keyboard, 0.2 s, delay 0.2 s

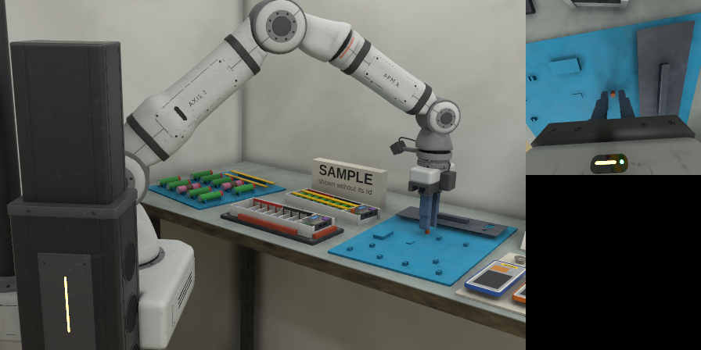R 349 407 1229, -1 100 0, 66 1 75, 19. Camera 1257, 0 25 97, 100 -1 0

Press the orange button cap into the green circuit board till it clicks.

> a1 s1 x19
